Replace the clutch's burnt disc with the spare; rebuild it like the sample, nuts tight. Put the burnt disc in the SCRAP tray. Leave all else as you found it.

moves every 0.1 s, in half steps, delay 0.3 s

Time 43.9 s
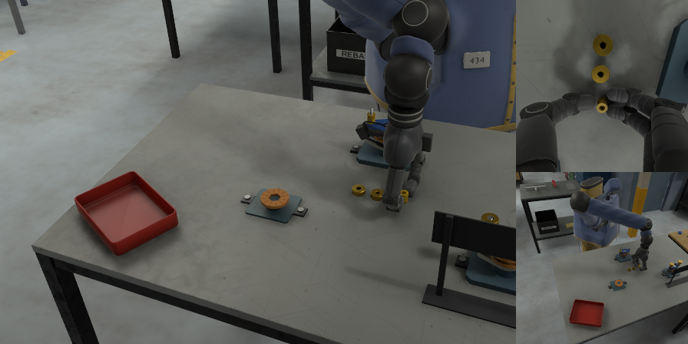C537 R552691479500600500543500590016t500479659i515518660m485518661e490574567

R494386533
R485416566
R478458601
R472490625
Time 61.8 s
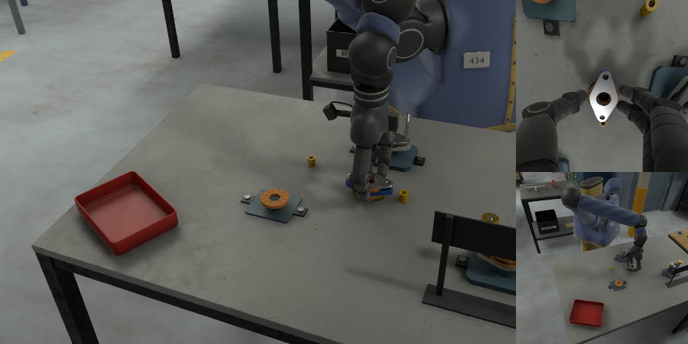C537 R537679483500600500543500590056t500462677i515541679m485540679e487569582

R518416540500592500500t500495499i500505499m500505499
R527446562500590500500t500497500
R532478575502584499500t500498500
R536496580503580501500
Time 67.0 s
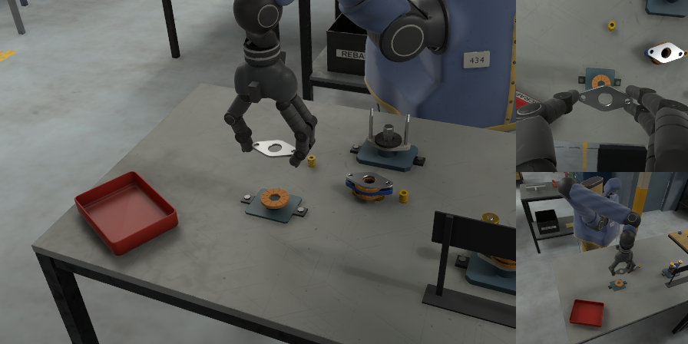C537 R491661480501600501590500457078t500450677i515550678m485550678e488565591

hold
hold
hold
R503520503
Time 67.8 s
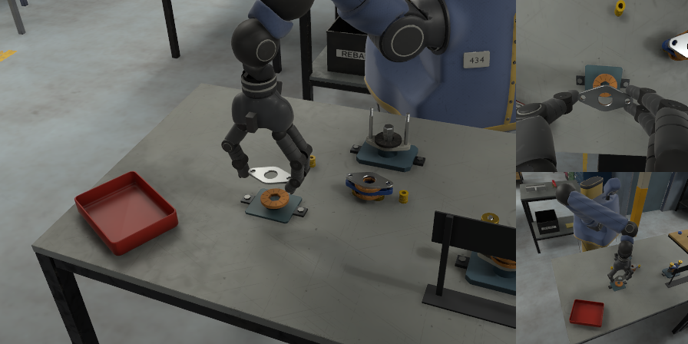C537 R490672479500600500590500457078t500450677i515550678m485550678e483570590

R504522505
R503508503
hold
hold
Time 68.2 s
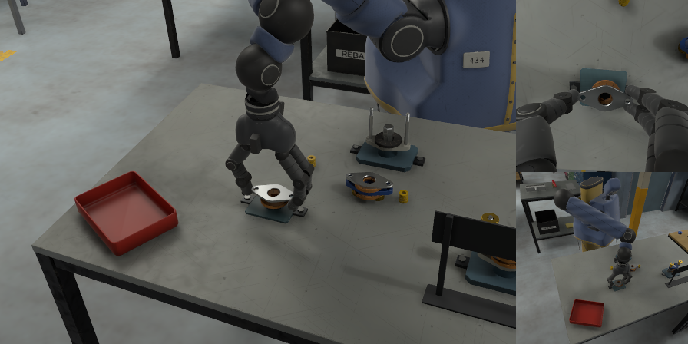C537 R490683480500600501591500458078t500450677i515550678m485550678e478575589

hold
Rt500505500i500496500m500496500
Rt500499500i500501500m500501500
R501494502t500492500i500507500m500507500
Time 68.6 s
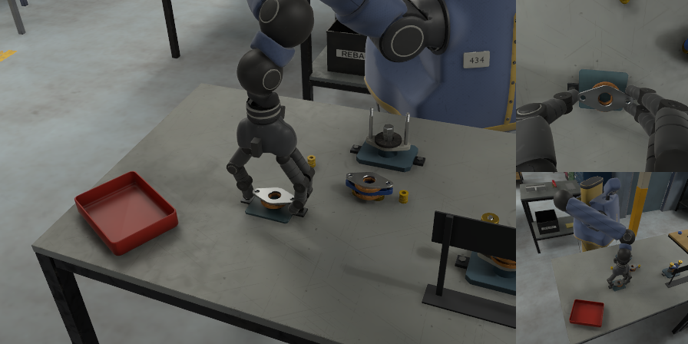C537 R490684480500600500591500458078t500450677i515550678m485550678e478575589

Rt500490500i500509500m500509500
R503494503t500491500i500509500m500508500e502498499
R503490503t500496500i500504500m500504500
R501466502500496500500m500501500
R501440502500488500500
R501412502498470501500
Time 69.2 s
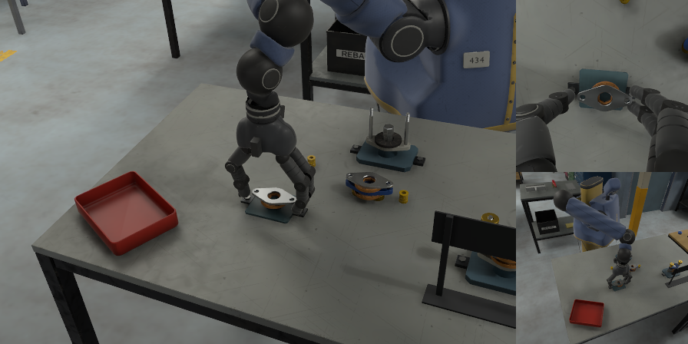C537 R490684480500600500591500458096t500440677i515558679m485558678e478575589

R507396506498454501500
R529398519500444500500
R558416533500438500500e532466526
R586452548500436500500e507488534
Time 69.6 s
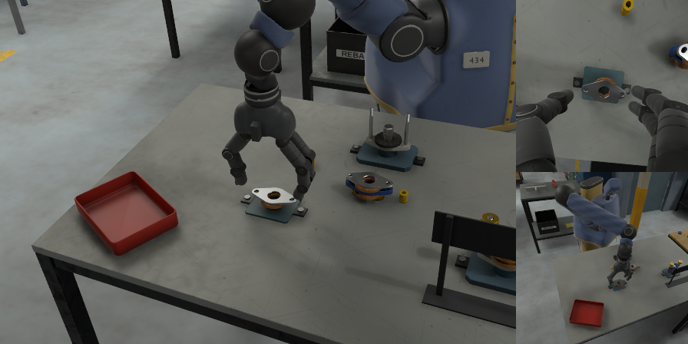C537 R490673480500600500595500468098t500439677i515560678m485559678e484569591

R604482562500434500500
R615496568500434500500
R619496567502434499500e483508528
R616496566502434499500e477516518
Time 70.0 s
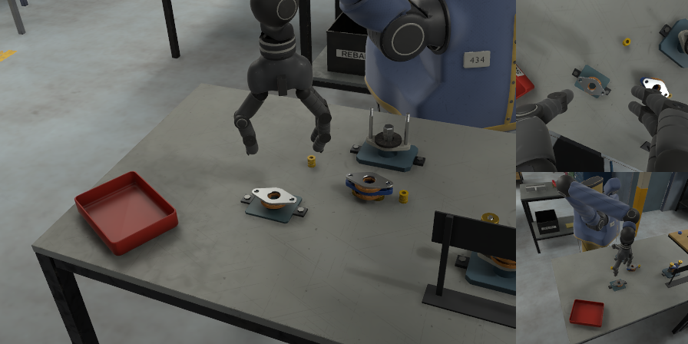C537 R504656487500600499598500517098t500439677i515560678m485559678e492560602

R611498563501436497500
R616498566501438497500e491506514
R614500565501442497500e474520495
R592520554501450497500e468526485
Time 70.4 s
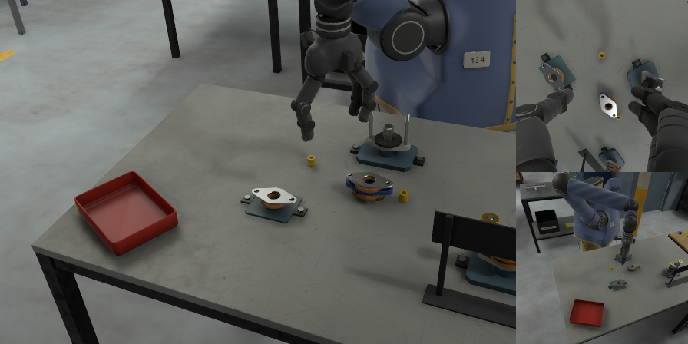C537 R528656501499600499579501562098t500439677i515560678m485559678e491560608

R567542540501460497500e470526479
R537562522501478497500
R514574509
R503582503
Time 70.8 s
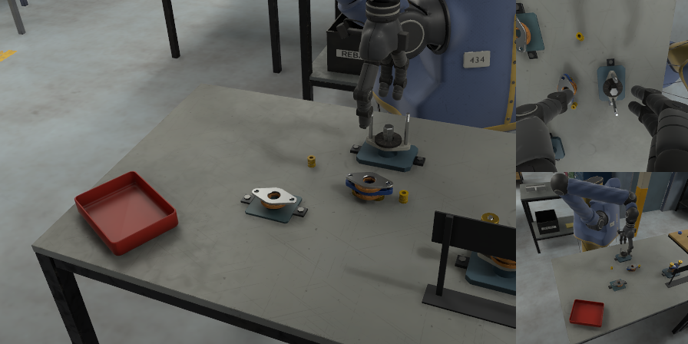C537 R547658512499600499552502586098t500439677i515560678m485559678e488561608

R503576501
R503546503
R503514503
hold
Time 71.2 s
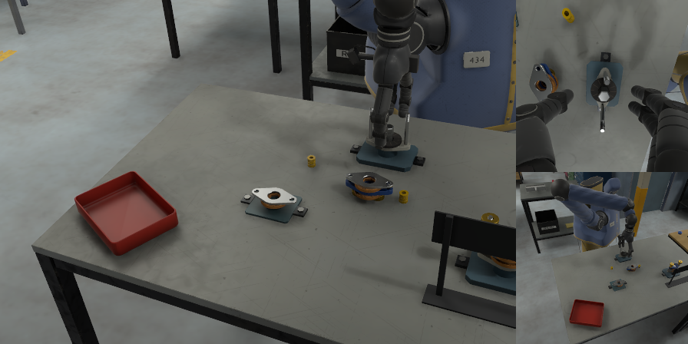C537 R552673514499600500543501590098t500439677i515560678m485559678e483567601

R501496504
hold
R501498502
Rt500514500i500490500m500490500
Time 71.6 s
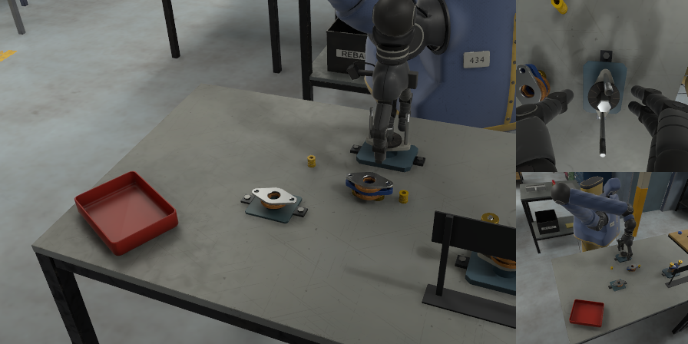C537 R552680514500600500543500590098t500439677i515560678m485559678e481570598

hold
Rt500513500i500490500m500490500
Rt500511500i500490500m500491500
Rt500510500i500491500m500492500
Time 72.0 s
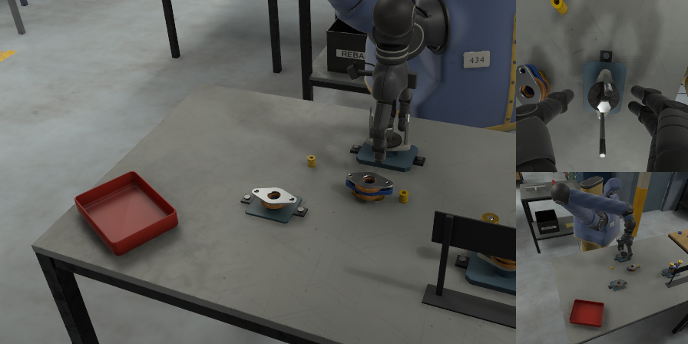C537 R552680514500600500543500590092t500442677i515558679m485557678e481570598

Rt500510500i500491500m500492500
Rt500509500i500492500m500493500
Ri500492500m500493500
Ri500492500m500493500
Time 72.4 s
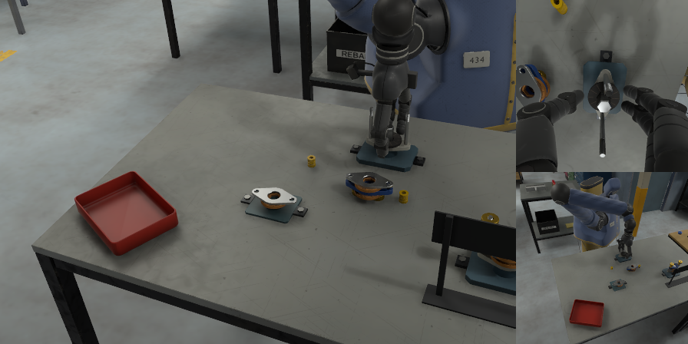C537 R552680514500600500543500590063t500459677i515544679m485545678e481570598

Rt500505499i500492499m500493500
Rt500507498i500491498m500493499
Rt500510497i500490498m500492499
Rt500512497m500491499
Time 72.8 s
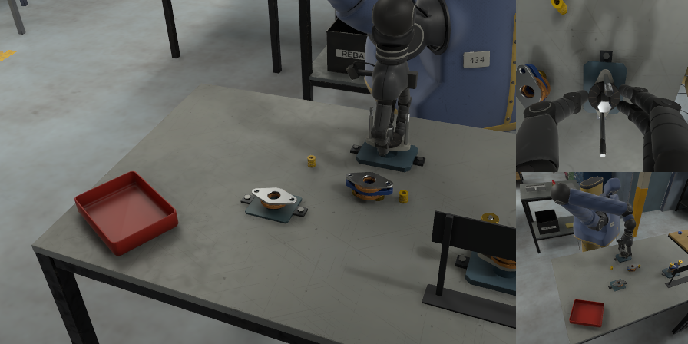C537 R552680514500600500543500590048t500465677i515537679m485537678e481570598

R501484502t500514496m500491498
R501462502m500490498
R503444501
R501438502
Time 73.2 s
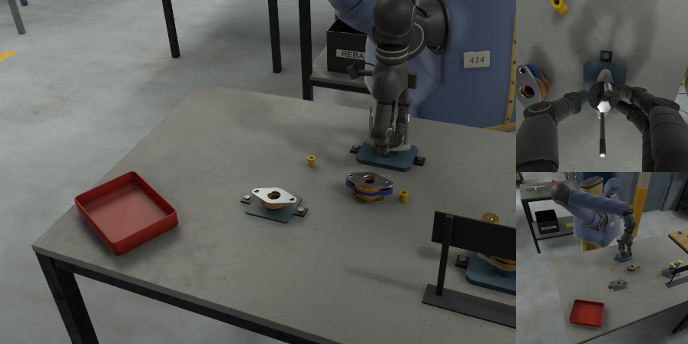C537 R552679514500600500543500590047t500466677i515536679m485535679e481569599

R501438502
R501440502
R496438500500496500500
R486438497500492500500
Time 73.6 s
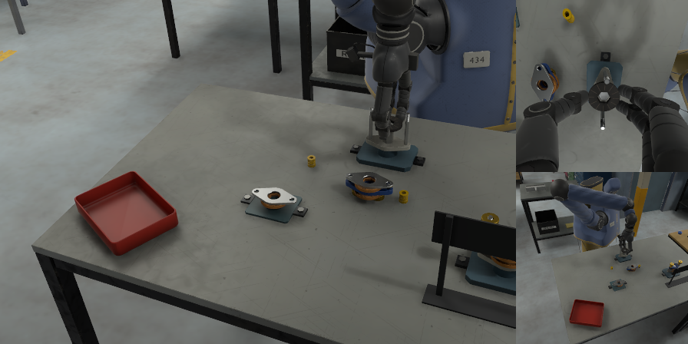C537 R552668514500600500543500590046t500467677i515536679m485535679e484566603

R459450488500486500500
R420472478501482502500
R391490468501478502500
R376498465501476502500
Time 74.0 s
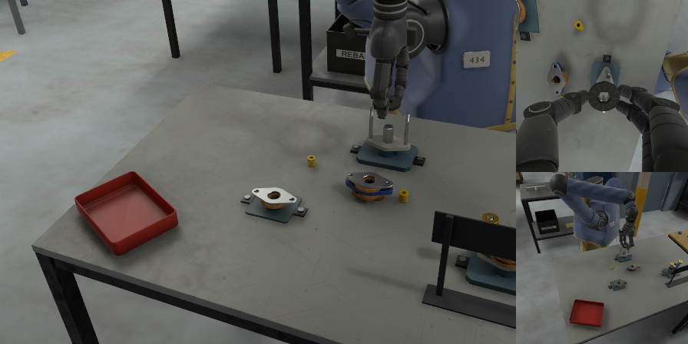C537 R547655513500600499538500592046t500467677i515536679m485535679e488561610

R372500465501474502500
R372500465499474503500
R371498463499474503500
R372500465499474503500
